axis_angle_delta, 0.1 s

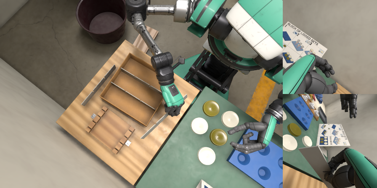R 515 -83 187, 48 16 -87, 22 93 29, 0, tips 15 39 124, 24 53 126, 6 54 125, -10 41 58, -22 41 52. L 496 134 332, 63 -69 -36, -75 -66 -5, 21, tips 15 -28 125, 23 -64 126, 6 -65 125, -10 -40 66, -22 -39 60. Base. Camera 678 -101 990, -18 -15 -97, -60 80 -1

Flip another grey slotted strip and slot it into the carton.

right position: 0.9 -0.6 1.6; rotation: 0.88 0.40 -0.26 9.6; thumb: 0.1 0.9 -0.3; index: -0.1 -0.4 -0.2; middle: 0.0 -0.4 -0.2; ring: 0.0 0.0 0.0; little: 0.0 0.0 0.0
left position: 0.0 0.0 0.0; gripper: 2.1; thumb: 0.0 0.0 0.0; middle: 0.0 0.0 -0.1; ring: 0.0 0.0 0.0; little: 0.0 0.0 0.0
base: 0.0 0.0 0.0
